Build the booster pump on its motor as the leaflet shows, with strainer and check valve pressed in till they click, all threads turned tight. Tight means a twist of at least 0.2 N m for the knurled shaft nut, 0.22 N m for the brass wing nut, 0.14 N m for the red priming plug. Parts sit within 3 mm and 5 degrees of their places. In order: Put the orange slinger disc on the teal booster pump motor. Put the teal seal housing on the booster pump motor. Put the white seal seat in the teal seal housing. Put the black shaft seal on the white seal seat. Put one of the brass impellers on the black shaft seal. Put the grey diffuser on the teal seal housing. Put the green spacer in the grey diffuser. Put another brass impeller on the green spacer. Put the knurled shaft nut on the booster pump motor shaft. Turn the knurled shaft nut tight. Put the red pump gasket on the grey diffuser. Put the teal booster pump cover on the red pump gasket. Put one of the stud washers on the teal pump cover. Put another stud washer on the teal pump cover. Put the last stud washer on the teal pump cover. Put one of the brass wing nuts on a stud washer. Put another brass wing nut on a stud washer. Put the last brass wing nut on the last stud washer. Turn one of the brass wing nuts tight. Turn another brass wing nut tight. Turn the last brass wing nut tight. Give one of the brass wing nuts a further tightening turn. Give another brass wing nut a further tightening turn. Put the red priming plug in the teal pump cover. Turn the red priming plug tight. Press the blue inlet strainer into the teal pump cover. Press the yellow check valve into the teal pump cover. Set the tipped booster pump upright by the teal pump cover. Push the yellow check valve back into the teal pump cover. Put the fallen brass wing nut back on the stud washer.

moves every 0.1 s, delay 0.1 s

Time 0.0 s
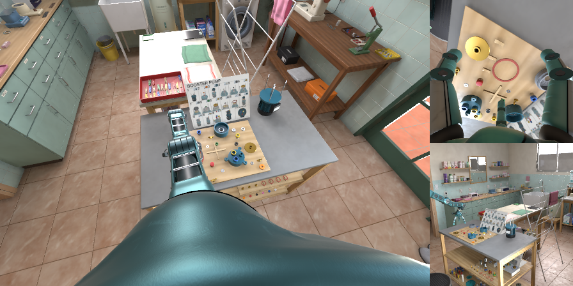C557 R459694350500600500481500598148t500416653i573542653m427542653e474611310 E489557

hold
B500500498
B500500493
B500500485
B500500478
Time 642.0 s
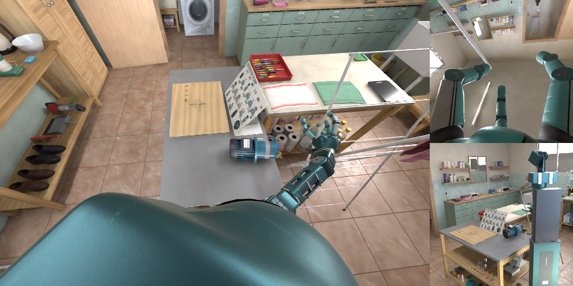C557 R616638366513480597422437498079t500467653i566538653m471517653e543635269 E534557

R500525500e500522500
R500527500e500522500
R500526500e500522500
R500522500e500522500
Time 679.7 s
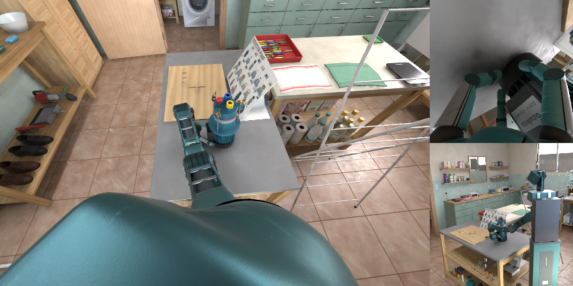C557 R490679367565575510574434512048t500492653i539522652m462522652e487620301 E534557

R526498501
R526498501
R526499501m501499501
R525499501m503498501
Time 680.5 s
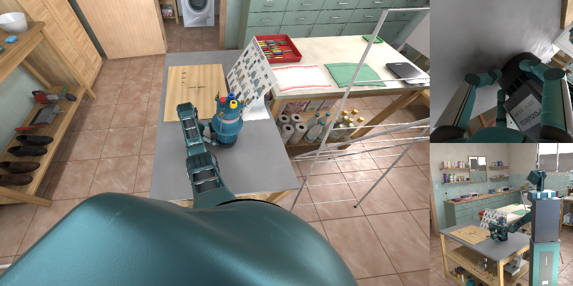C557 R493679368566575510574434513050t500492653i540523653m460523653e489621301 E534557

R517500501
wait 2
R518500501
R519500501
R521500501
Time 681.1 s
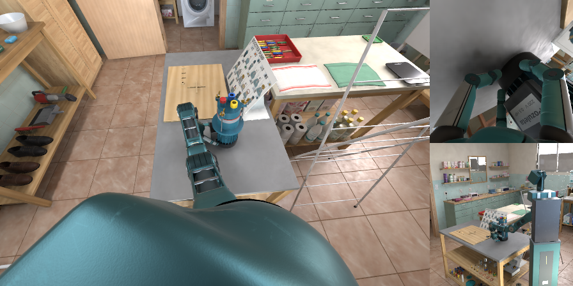C557 R494679368566575510574434513050t500492653i540523653m461523653e489621301 E534557

R523500501
R525500501
R527500501
R527500501i497498499m501499499
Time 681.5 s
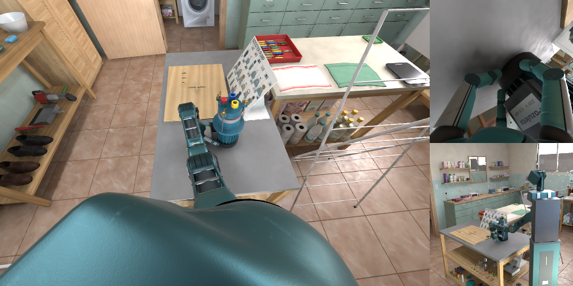C557 R495679368566575510574434513050t500492653i540523653m461523653e490621301 E534557

R528501501i495497497m502499498
R529500501i493496497m502499498
R528500500i491495497m503498499
R528499500i488493499m504498501
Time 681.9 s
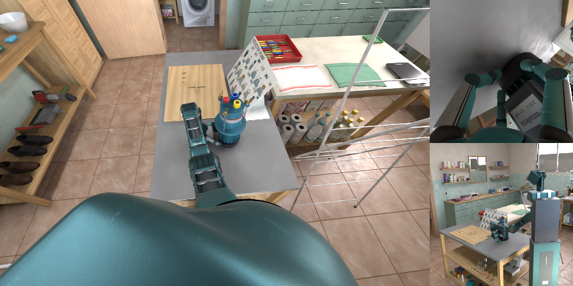C557 R498679368565575510574434514051t500492653i541524651m460523651e491622300 E534557

R528499500i487492501m505497503
R528499500
R528499500
R529500500
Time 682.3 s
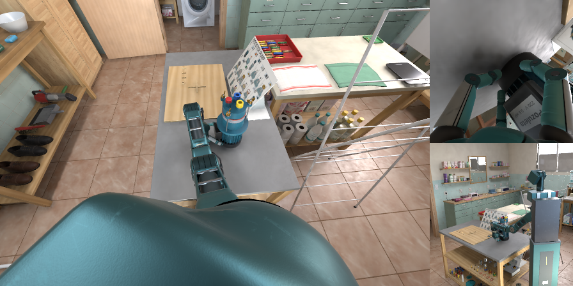C557 R500679368565575511574434513051t500492653i540523652m460523652e493623300 E534557

R529501500
R529501500
R529501500
R529501500
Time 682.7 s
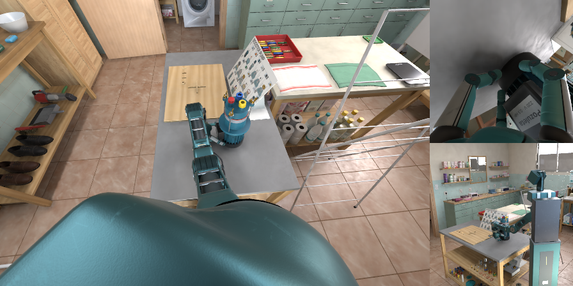C557 R502679368565575511574434513051t500492653i539522652m459524653e494623300 E534557

R529501500
R528501500
R527501500
hold
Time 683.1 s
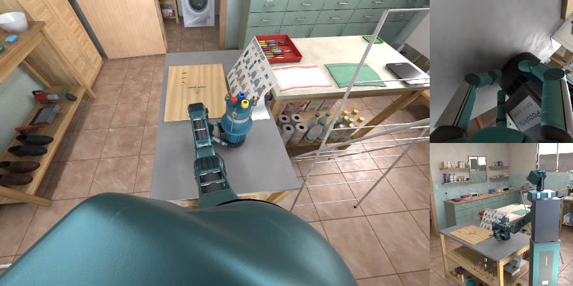C557 R505679368565575511574434513051t500492653i538522652m458524654e495624299 E534557

R523501499
hold
hold
R519501500
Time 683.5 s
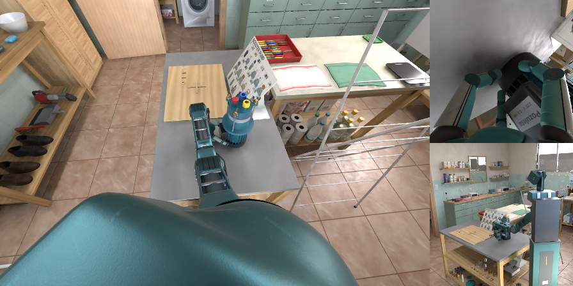C557 R506679368566575511573433513051t500492653i538522652m457525654e495624299 E534557

R518500500
R519500501
R521500501
R523500501
R525500501
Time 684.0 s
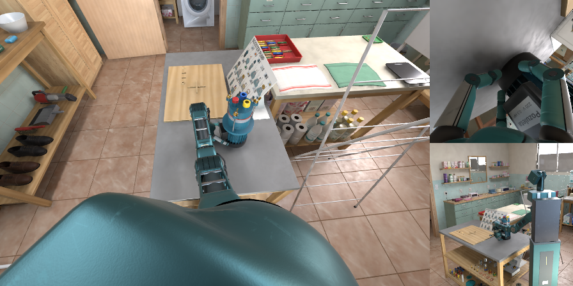C557 R506679369565575511574434513051t500492653i538522652m457525654e495624300 E534557

R525500501
R525500501
R525500501
R525500501
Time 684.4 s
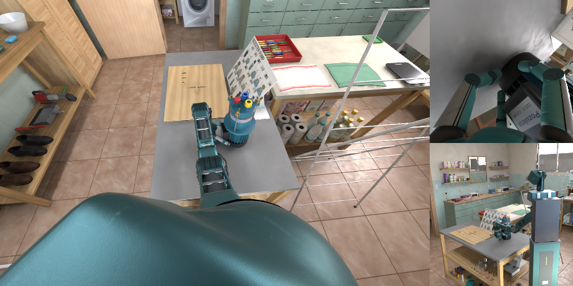C557 R508679369565575511574434512051t500492653i538522652m457525654e496624300 E534557

R525500501
R526500501
R526500501
R526500501
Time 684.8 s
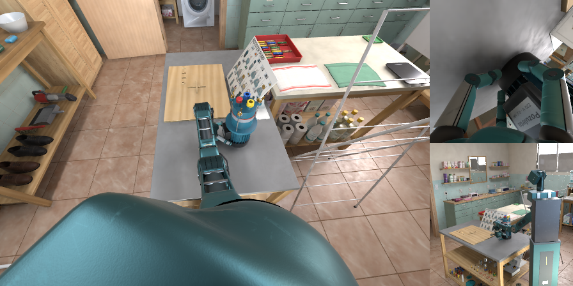C557 R510679369565575511574434512051t500492653i537522652m456525654e497624300 E534557

R525500500
R526500500
R526500500
R526500500
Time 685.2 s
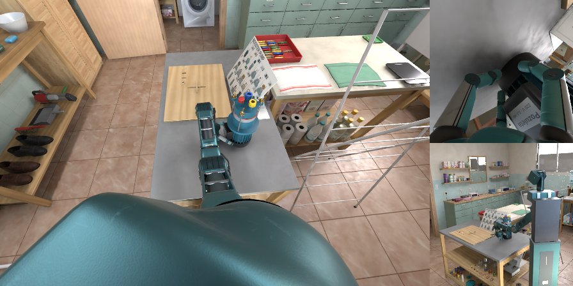C557 R512679369565575511574434513051t500492653i537522652m456525654e498624300 E534557

R526500500
R526500500
R526499501
R526499501
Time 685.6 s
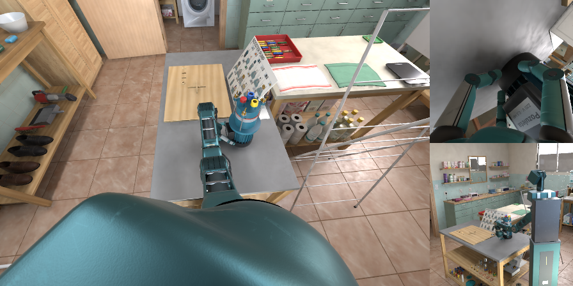C557 R514679369565575511574434513051t500492653i537522652m456525654e499624300 E534557

R526499500
R525499500
R525499500
R524499500
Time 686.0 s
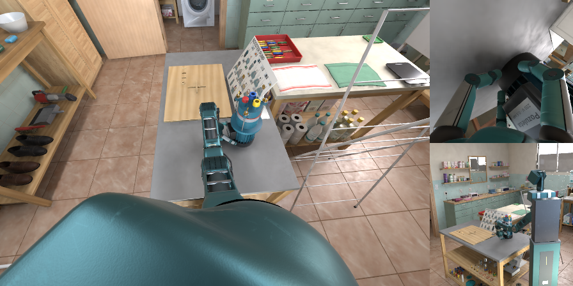C557 R516679370565575511574434513051t500492653i537522652m456525654e500624300 E534557

hold
hold
hold
R517499500
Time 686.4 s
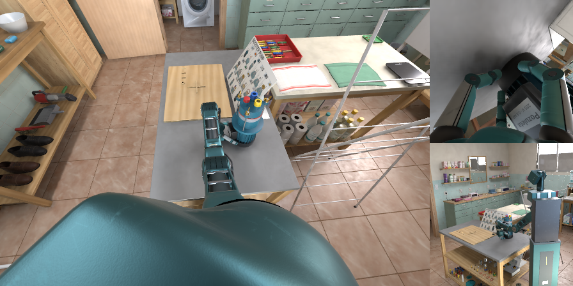C557 R517679370565575511574434513052t500492653i537522652m456525654e500624300 E534557

Ri502501501m509495497
Ri503502501m510494497
R512500499i505503502m512493497
R506499499500502499500i505503503m516491497
R501499499500502499500m519489496
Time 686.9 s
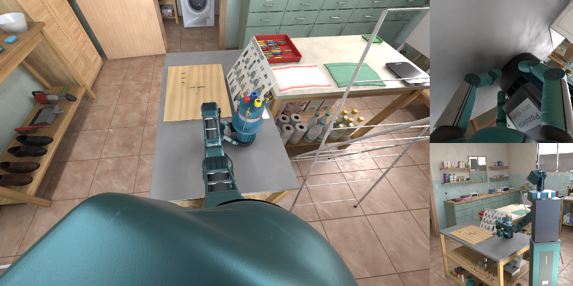C557 R517679370566575511573433513051t500492653i538522651m457525653e500624300 E534557

R495500499i505503503m520489496
R487500497500501500500i500500499m495503501
R478498494
R473494492m480512503
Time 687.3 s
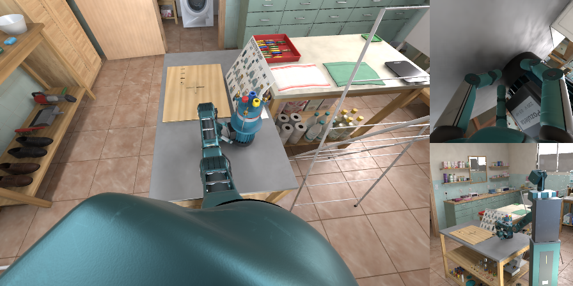C557 R513679369566574511573433513041t500492653i542524654m474515650e496625299 E534557

R471491491m491505501
R470486490m498501500
R472483490m503498500
R483487493m504498500
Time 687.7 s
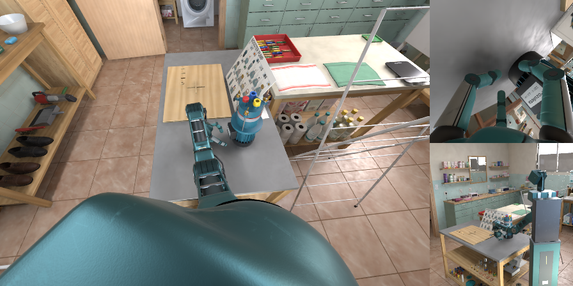C557 R501675365566574511573433513051t500492653i538522652m458524653e491626297 E534557

hold
hold
hold
hold
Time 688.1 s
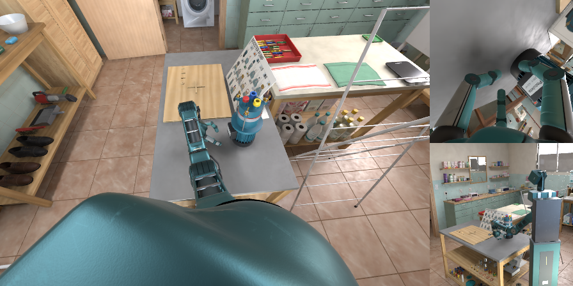C557 R497672363566574511573433513048t500492653i538522652m461522653e489626296 E534557

R501500500
hold
R501500500
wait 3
R497498501t500476500i489494500m511494500
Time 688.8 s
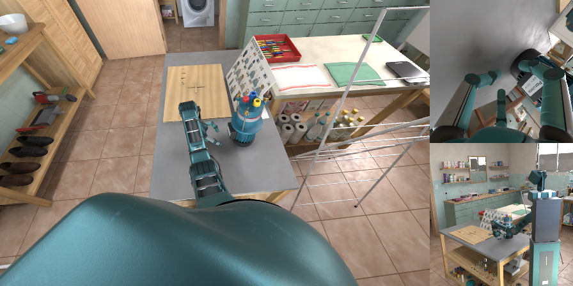C557 R497672363566574511573433513048t500492653i538522652m461522653e489626296 E534557

R494495502i494497501m506496500
R491493502t500473500i500500501m500500499
R489493502500501500500t500476499i510506500m490506499
R488492503t500478500i513508500m487508500
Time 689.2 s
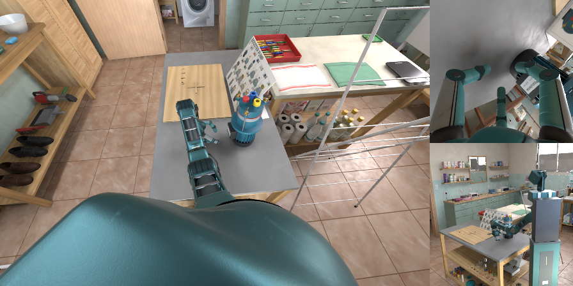C557 R494670364566574511573433513059t500465653i534520653m466520652e488625297 E534557

R488491503
R488492503t500493500
R488492503
R489492503
